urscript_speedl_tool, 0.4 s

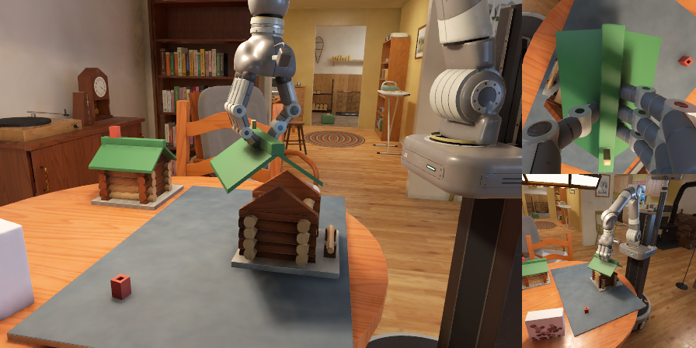R 3 117 712, -4 100 -1, -96 -4 -27, 18, tips 0 -22 175, 30 19 178, 0 19 178, -30 19 178. Base. Camera 404, 0 27 96, 100 -2 0

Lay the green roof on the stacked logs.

speedl(in_tool([-0.095, -0.122, 0.034, 0.00, -0.04, 1.02]), a=5)
rq_move(250)
set_thumb([0.000, 0.000, 0.000])
set_index([0.000, 0.000, 0.000])
set_middle([0.000, 0.000, 0.000])
set_ring([0.000, 0.000, 0.000])
set_base([0.000, 0.000, 0.000])
